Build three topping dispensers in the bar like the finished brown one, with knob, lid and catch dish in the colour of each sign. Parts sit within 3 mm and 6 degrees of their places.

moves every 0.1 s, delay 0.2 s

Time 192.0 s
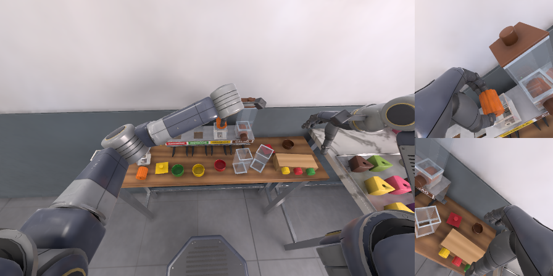C548 R591592332500600500497500600096t515488623i521606624m504606625r487607622l472604602e619587248 L513598362499599516503516401041t515482624i523426625m506426625r490457556l478458551e441579314

L499506498498500500500
L499506500496500500500e499499500
L499507503493500500500e501496501
L499508504490500499500
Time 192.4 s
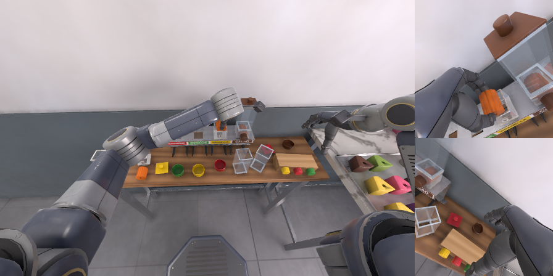C548 R591592332500600500497500600096t515488623i521606624m504606625r487607622l472604602e619587248 L513601362499599512503512401041t515482624i523426625m506426625r490457556l478458551e441580314

L499507504491501499500
L499506503493501500500t500479496m500510498
L499503501496500500500
L499501499
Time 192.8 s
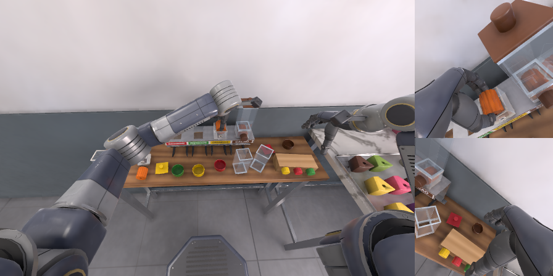C548 R591592332500600500497500600096t515488623i521606624m504606625r487607622l472604602e619587248 L513605363499600499502499400041t515482624i523426625m506426625r490457556l478458551e443579314

hold
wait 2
Lt503479496
L498499499
hold
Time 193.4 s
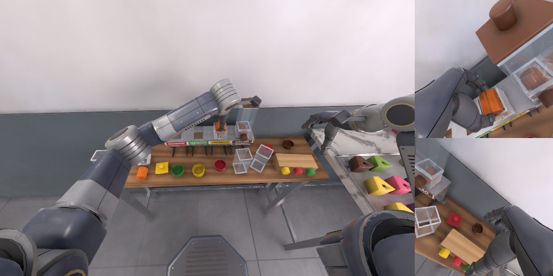C548 R591592332500600500497500600096t515488623i521606624m504606625r487607622l472604602e619587248 L513605363499600498502498400041t513482624i523426625m506426626r490457556l478458551e443579314

L498499499
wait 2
L499500499t501484497i499507499m500508498
Lt500495499i500503499m500503499
L499501499t500501500i500499500m500499500
Lt500502500i500498500m500498500
